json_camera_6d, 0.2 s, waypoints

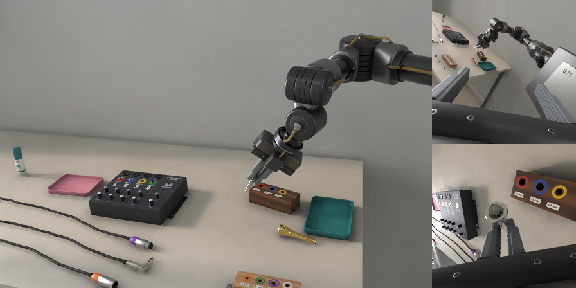R 97 81 1016, -47 63 62, 85 51 13, 12. L 490 107 328, -30 -27 91, 90 -40 18, 110. Camera 1405, -5 -92 -40
{"right": {"position": [0.097, 0.081, 1.016], "rotation": [0.229, -0.586, 0.777, 0.852, 0.507, 0.131], "gripper": 0.012}, "left": {"position": [0.490, 0.107, 0.328], "rotation": [-0.313, -0.878, -0.363, 0.900, -0.396, 0.182], "gripper": 0.110}}

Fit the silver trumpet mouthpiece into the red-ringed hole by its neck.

{"right": {"position": [0.103, 0.074, 1.027], "rotation": [0.134, -0.689, 0.712, 0.882, 0.410, 0.231], "gripper": 0.000}, "left": {"position": [0.490, 0.107, 0.328], "rotation": [-0.312, -0.878, -0.363, 0.900, -0.396, 0.182], "gripper": 0.110}}
